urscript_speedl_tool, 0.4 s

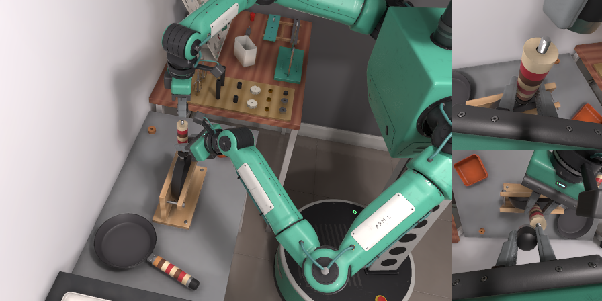R -69 771 840, 0 100 0, 1 0 -100, 28. L -68 888 818, -68 57 46, 56 -1 83, 27. Base. Camera 1145, 5 74 67, 100 -6 0

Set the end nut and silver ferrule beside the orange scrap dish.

speedl(in_tool([-0.006, -0.181, 0.083, 0.00, 0.00, 1.56]), a=5) # right
rq_move(255) # right
speedl(in_tool([0.020, 0.000, -0.013, 0.00, 0.00, 0.00]), a=5) # left
rq_move(214) # left
set_base([0.000, 0.000, 0.000])
